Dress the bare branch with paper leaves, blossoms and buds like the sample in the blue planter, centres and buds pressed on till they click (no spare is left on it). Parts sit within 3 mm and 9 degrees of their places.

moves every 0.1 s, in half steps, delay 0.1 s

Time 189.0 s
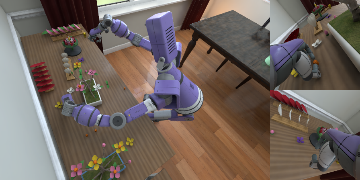C556 R439689492495600499400495495009t517530606i517565608m506543574r490540566e527682502 L411727368488597519553522418010t517470606i518435608m506456574r490460566e498688321

hold
Lt500497500i500505500
hold
Lt500497500
Lt500500499
Lt500498499i500503498m500500498r500500498
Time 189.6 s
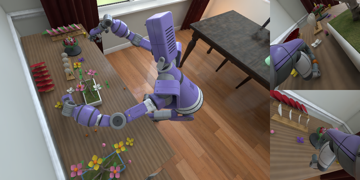C556 R439689492495600499400495495009t517530606i517565608m506543574r490540566e527682502 L411727368488597519553522418005t518468606i518439608m506456574r490460566e498688321

Lt501497499i501504498m500500497r500500497
Lm500500497r500500497
Lt500496499i500504499m500500497r500500497
Lm500500497r500500497
Lt500495498i501504499m500500497r500500497
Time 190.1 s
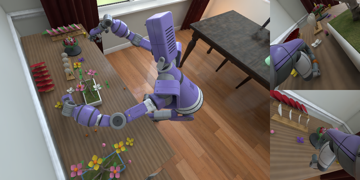C556 R439689492495600499400495495009t517530606i517565608m506543574r490540566e527682502 L411727368488597519553522418003t518467606i518441607m507456570r490460562e498688321

Lt500496498m500500497r500500497
L500486500500502500500t500498499i500503499m500500497r500499498
L500458500500504500500t500499499i500502499
L502426502500508500500i500501500m500500501r500499501
L504404503500512500500t500499500m500500503r500500503
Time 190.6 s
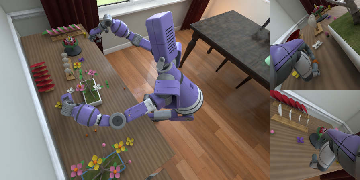C556 R439689492495600499400495495009t517530606i517565608m506543574r490540566e527682502 L411723368489597519551522417003t517466606i518441608m507456566r490459558e497686321

L505394503500514500500m500500504
L507388504500514500500i500501499m500500503r500501503e487438516
L511388508500510500500t500500499m500500503e489436514
L516390513500508500500r500500502e493442515
L521392517m500500502r500500502e494444511
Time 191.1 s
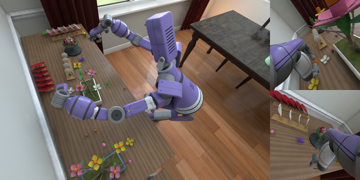C556 R439689492495600499400495495009t517530606i517565608m506543574r490540566e527682502 L413694369490597521542523412004t517467606i518440608m507457570r490460562e494672324

L525394519t500499500
L530396524t500497500i500503499m500500499r500500499
L536400532500498500500t500497499m500500497r500500497
L547410542500492500500
L557418552500486500500r500499498
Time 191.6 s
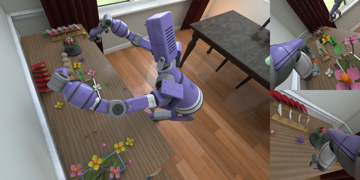C556 R439689492495600499400495495009t517530606i517565608m506543574r490540566e527682502 L420666375491597521540523411003t517466606i518441608m507457570r490459562e494659326

L563438560500482500500t500499499i500502499
L568462567500478498500i500501500r500500501e515484477
L566498565500476498500t500499500m500500501
L565530564502476500500m500500502r500501502
L556560558502474500500r500500502
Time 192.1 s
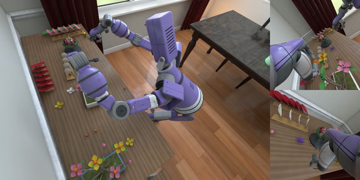C556 R439689492495600499400495495009t517530606i517565608m506543574r490540566e527682502 L437652391487598518556522420003t517466606i518441608m507457569r490459562e498654321

L544582546500474498500m500500502r500500502
L529584528500480498500t501500500
L517574516502486498500i500501499m500500502e508524481
L507550506502492498500r500500501
L502520500500496500500
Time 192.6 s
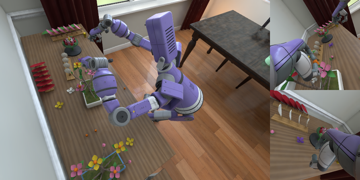C556 R439689492495600499400495495009t517530606i517565608m506543574r490540566e527682502 L447672402484597515571523433003t518467606i518441608m507457572r490459564e499661315

Lt499500500
hold
hold
L498504500
L496510499
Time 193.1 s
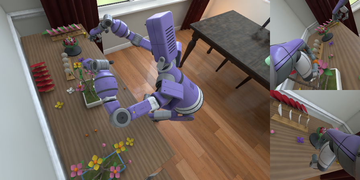C556 R439689492495600499400495495009t517530606i517565608m506543574r490540566e527682502 L447674402483597515572523434004t517467607i518441608m507457573r490459565e500662314

L496512499
L500510500
L500510500
L500508500
L500504500
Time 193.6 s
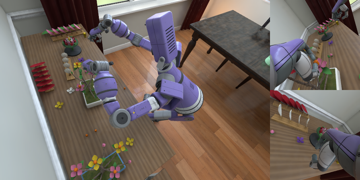C556 R439689492495600499400495495009t517530606i517565608m506543574r490540566e527682502 L447677402483597515572523434004t517467607i518441608m507457573r490459565e500663314

hold
Lt500499500
hold
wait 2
L500502502
L500504502
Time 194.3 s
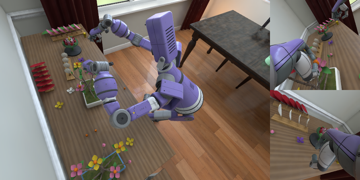C556 R439689492495600499400495495009t517530606i517565608m506543574r490540566e527682502 L447677402483597515572523434003t517467607i518441608m507457573r490459565e500663314

hold
hold
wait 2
Lt501500500
Lt500501500i500499500
Lt500502500i500498500
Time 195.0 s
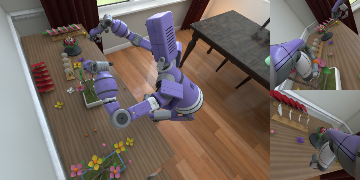C556 R439689492495600499400495495009t517530606i517565608m506543574r490540566e527682502 L447678402483597515572523434004t517467607i518441608m507457573r490459565e500664314

Lt500503501i500497500
Lt500503500i500497500
Li499497500
Lt500500499m500500501r500500501
L500492500
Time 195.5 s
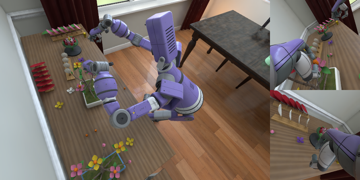C556 R439689492495600499400495495009t517530606i517565608m506543574r490540566e527682502 L447678402483597515572523434009t517471607i518437608m507457573r490459565e500664314

L500480500
L503476496497500495500
L508486491489500485500
L511498488482500480500
L513500488478500479500
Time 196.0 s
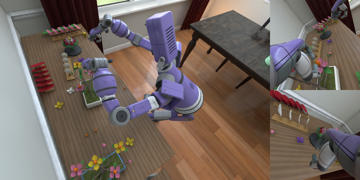C556 R439689492495600499400495495009t517530606i517565608m506543574r490540566e527682502 L448674400490599510573514433009t517470606i518436608m507457574r490459566e499661316

L510500490483500482500
L505502495492500490500
L502506498
L500508500
L498510502
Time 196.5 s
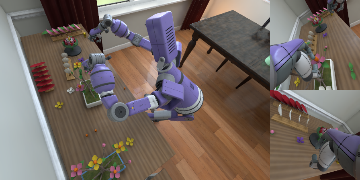C556 R439689492495600499400495495009t517530606i517565608m506543574r490540566e527682502 L450675398501600500574500433009t517470606i518436608m507457574r490459566e497658320

L498514502
L496522499
L496526499
L498528500i499497504
hold
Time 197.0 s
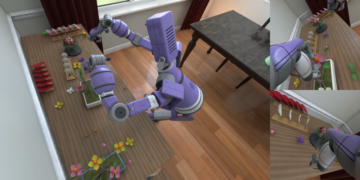C556 R439689492495600499400495495009t517530606i517565608m506543574r490540566e527682502 L450677399499600501574501433008t517470606i519439604m507457574r490459566e497659320

Li498495506
Li498495507
Li498494508
R507504487500496500500 L498512498i498493508
R523510466500488500500 L498490498i498492509
R540516445500482500500 L503464495496498497500e501474506
R556520426500474500500 L509436487498494500500i498493504
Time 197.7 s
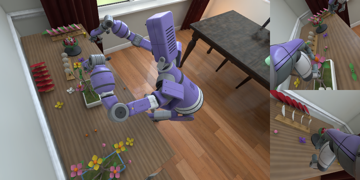C556 R441690489495600499401495491009t517530606i517565608m506543574r490540566e528684503 L450675398500600501574501433009t517470606i518437609m507457574r490459566e497658320

R567520414500470500500 L522418472500492500500i500501498
R570522408500470500500 L538416455500490500500i501504495
R567524410498470500500 L545422438500490500500i501505496
R567526410498468500500 L554432427500490500500e537470457
R565524411498470500500 L557448422498488500500e543480450
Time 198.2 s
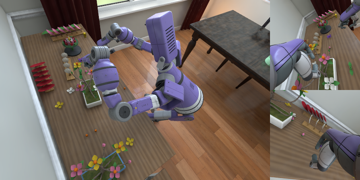C556 R458696467494600498406494466009t517530606i517565608m506543574r490540566e534694505 L457655389500600501579500438010t517470606i517435609m507457574r490459566e501649317

R568526408498470498500 L560458414498488500500e546490446
R565526411498470498500 L559472412500488498500i500500499e548504442
R565526411500468500500 L560488408500486498500e556512438
R565526409500468500500 L558508406498484500500
R565524411498470500500 L549530410498484500500
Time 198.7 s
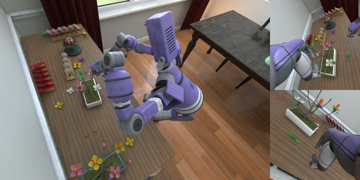C556 R476702442494600496420493441009t517530606i517565608m506543574r490540566e536703502 L473646366500600501585501448009t517470606i518436608m507457574r490459566e515648301

R565528413498470500500 L537554418500482498500
R565530411498470500500 L527576430500480498500
R562530415498470500500 L515592448498480498500
R559534418498470500500 L501602464498482500500
R551540431498472500500 L493610476500482500500
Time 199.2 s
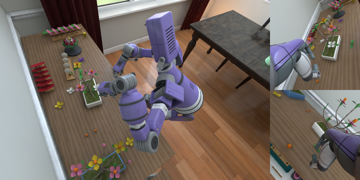C556 R494710418495600494440492421009t517530606i517565608m506543574r490540566e534710494 L482662345500600500593500464009t517470606i518436607m507457574r490459566e534661285

R534540452498478500500 L487612485500482500500
R517530475498486500500 L481608494500484500500
R508516491 L477608501500486500500
R502506498500498500500 L479596504500488500500
L483572505500490500500
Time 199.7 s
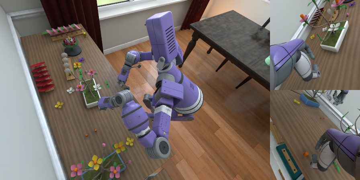C556 R503718407496600492454491412009t517530606i517565608m506543574r490540566e534716489 L478692342500600500598500479009t517470606i518436607m507457574r490459566e547667281

L487544503
L493518503500498502500
hold
hold
hold
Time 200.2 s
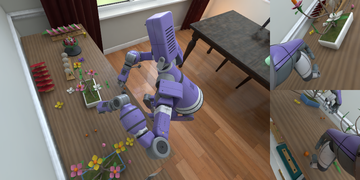C556 R503718407496600492454491411009t517530606i517565608m506543574r490540566e534716489 L476703342500600500599500484009t517470606i518436607m507457574r490459566e547668281

hold
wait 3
R508514491
R513530484
R511536488
R507534493
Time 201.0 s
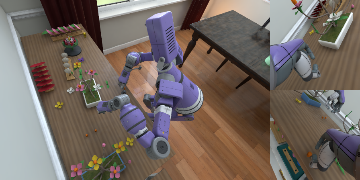C556 R504723405496600492454492411009t517530606i517565608m506543574r490540566e536718488 L476703342500600500599500484009t517470606i518436607m507457574r490459566e547668281

R502528498
R500522500
R500512500
hold
hold
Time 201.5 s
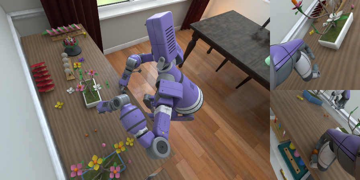C556 R505728405496600492454491411009t517530606i517565608m506543574r490540566e540721489 L476703342500600500599500484009t517470606i518436607m507457574r490459566e547668281

Rt500503500i500497500
Rt500502499i500498499
Rt501504498i501496498m500500498r500500498
Rt500503500i500497500m500501501r500500501
Rt500500501i500498500m500501501r500500501
Rt500502500i500497499m500500498r500500498
Rt500502498i501496498
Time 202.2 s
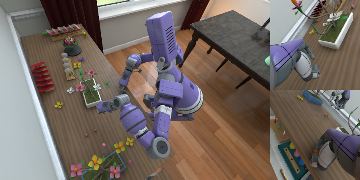C556 R505728405496600492454491411004t518533606i518561608m506544574r490540566e540721489 L476703342500600500599500484009t517470606i518436607m507457574r490459566e547668281

Rt501504498i501495498m500500497r500500497
Rm500500497r500500497
Rt500504499m500500497
Rt500505498m500500497r500500497
R500496500m500500497r500501497
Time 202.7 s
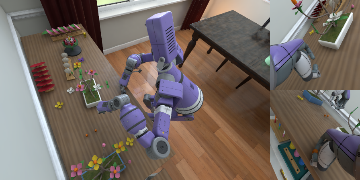C556 R505728405496600492454491411003t518534606i519559607m506543569r490540561e540721489 L476703342500600500599500484009t517470606i518436607m507457574r490459566e547668281

R498476500500504500500i500496499m500500497
R493452496500510500500m500500497r500501497
R478432489500516500500
R463420480500524500500t501503499m500501498r500501498
R448416473500528500500t500503499i500497499
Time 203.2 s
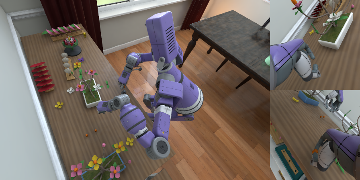C556 R503719404496600493448491415002t518534606i518560607m506543564r490542557e533717486 L476703342500600500599500484009t517470606i518436607m507457574r490459566e547668281

R441424470500528500500t500502499m500501500r500501501e432436452 L500500498
R435430466500528500500i500498499m500500502r500500502e437416467
R432436464500530500500t500502499m500500503e445396481
R426440463500530502500m500500503r500499502e455388483
R422442462500532502500r500499502e462394474
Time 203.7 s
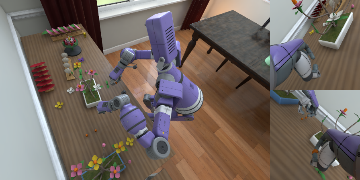C556 R486699395495600494428492431003t518534606i518560608m506544565r490542558e515696475 L476703342500600500599500484009t517470606i518436607m507457574r490459566e547668281

R420448461500532502500m500500502e471410461
R421456459498532502500e477432442
R426470463498532502500e484454438
R433486466500532502500t500503499m500500499e489460443
R453504478500526502500e496466471
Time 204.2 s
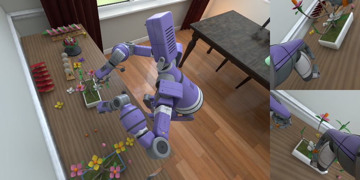C556 R465686385493600496410492456003t518534606i518560608m506544567r490541560e508674462 L476703342500600500599500484009t517470606i518436607m507457574r490459566e547668281

R472514488500518502500e498472487
R489512496500510502500r500501499e500486498
Ri501497499
R500502500 L500500500
hold
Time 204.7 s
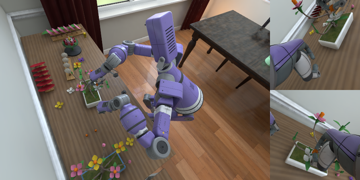C556 R458687381492600498405491470003t518534606i518560608m506544566r490542559e507668458 L476703342500600500599500484009t517470606i518436607m507457574r490459566e547668280

hold
hold
R500506500
R500512500498500500500
R500514500r500499501
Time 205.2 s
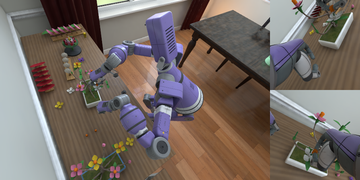C556 R458688382492600498405491470003t517534606i519560608m506544566r490542559e507668458 L476703342500600500599500484009t517470606i518436607m507457574r490459566e547668281

R500512500t501503499
R500510500m500500501
R500508500i500498500
hold
hold
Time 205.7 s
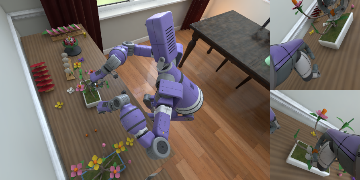C556 R458691381492600497405491470003t518534606i519560608m506544567r490541560e507671459 L476703342500600500599500484009t517470606i518436607m507457574r490459566e547668281

Rt500502499r500500501
Rt500501499i500498499m500500501
Ri500499499m500500502r500500502
R500500502t499500500m500499503r500499502
Rr500499502
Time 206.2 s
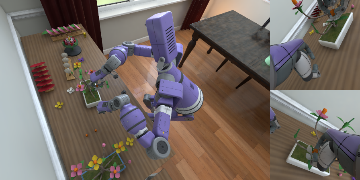C556 R458691381492600497405491470003t518534606i518560608m506544568r490541561e507671459 L476703342500600500599500484009t517470606i518436607m507457574r490459566e547668281

R500502502t500501500m500500502r500500502
R500504502i500498499r500500501
Rt501502499m500501500r500500499
Ri500497499m500500499
R500500500t500503499m500500498r500501498
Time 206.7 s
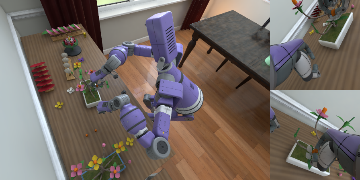C556 R458692382492600497405491470003t518534606i518560608m506544571r490541563e507671459 L476703342500600500599500484009t517470606i518436607m507457574r490459566e547668281

Rm500500498r500501498
Rt500502499i500498499
Rt500501500i500499500m500500501r500499501
Rt500499500i500501500
Rt500498500i500502500
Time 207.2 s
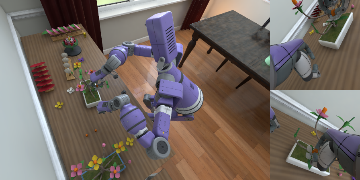C556 R458692382492600497405491470003t518534606i518560608m506544569r490541561e507671459 L476703342500600500599500484009t517470606i518436607m507457574r490459566e547668281

Rt500497501i500502500
Rt500497500i499503500
Rm500500501r500500501
Rm500500502r500500503
R500498500m500500502r500500503
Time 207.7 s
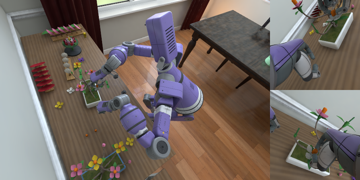C556 R458692382492600497405491470008t518530606i518564608m506544570r490540562e507671459 L476703342500600500599500484009t517470606i518436607m507457574r490459566e547668281

R500482500m500500502
R502466500500500498500m500500502r500500502
R516474503504500491500m500500502r500500501e500464498
R525492505507500485500e503460505
R519500506504500489500m500500501
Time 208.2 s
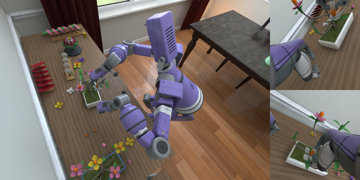C556 R460687382495600498405494470009t518530606i517564608m506543573r490540566e507667458 L476703342500600500599500484009t517470606i518436607m507457574r490459566e547668281

R507504504
R500508502
R498508500
R498512500
R498518500
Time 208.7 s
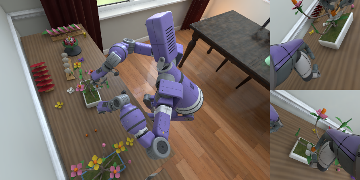C556 R462688383500600500405500470009t518530606i518564608m506543574r490540566e508665459 L476703342500600500599500484009t517470606i518436607m507457574r490459566e547668280

R498522502
R498526502
R498524502i499502503
R500522502i499503504
Ri499504505
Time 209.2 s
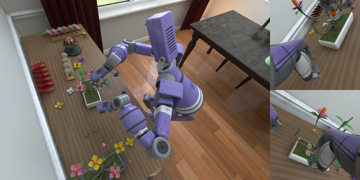C556 R461689383498600499405498470008t518530606i518562604m506543574r490540566e508666460 L476702342500600500599500484009t517470606i518436607m507457574r490459566e547668280

Ri499505506
R502518502t499498500i498507507
R502500500i498508507
R500476502i498508508
R495452513502504498500i498508506
R492434527500508500500i499501500
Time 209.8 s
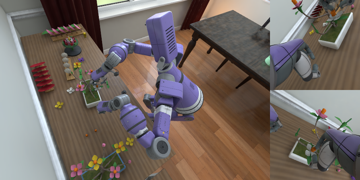C556 R462687383499600500405499470012t517528606i517568610m506543574r490540566e508665459 L476703342500600500599500484009t517470606i518436607m507457574r490459566e547668280

R486430550500510502500i501496496e509460526
R475438572499510504500e512466543
R466456587499510504500e511480547
R459472594500510502500i500499499e515492556
R454492597500508502500
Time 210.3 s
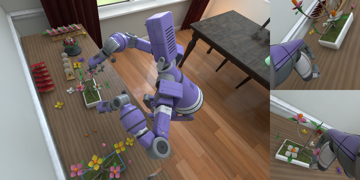C556 R456671398497600499402497478012t517528606i517567608m506543574r490540566e510656467 L476702342500600500599500484009t517470606i518436607m507457574r490459566e547668280

R450508594500508502500
R445522591500508502500
R444534585502508502500
R445548581501508504500
R446558573499508504500
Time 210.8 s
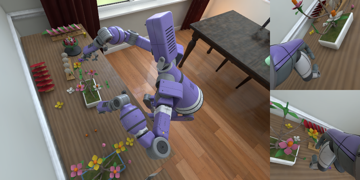C556 R442674423496600499401496486012t517528606i517566608m506543574r490540566e513660479 L476703342500600500599500484009t517470606i518436607m507457574r490459566e547668280

R448568563500506502500
R450578557502506502500
R456588548501506504500e503540513
R461594539499506504500
R472596527500504502500
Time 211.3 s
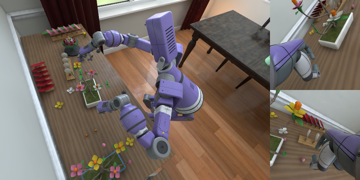C556 R428694440493600500401493492012t517528606i517566608m506543574r490540566e514671484 L476703342500600500599500484009t517470606i518436607m507457574r490459566e547668280

R480596518500504502500
R487582512500504502500
R493558505
R498530502
hold
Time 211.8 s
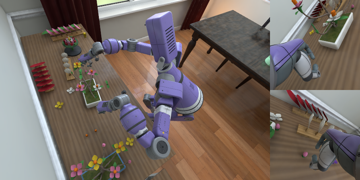C556 R423716445492600499400492495012t517528606i517566608m506543574r490540566e516682484 L476703342500600500599500484009t517470606i518436607m507457574r490459566e547668281

hold
hold
hold
R498516487
R495532476
R494536480e497510487
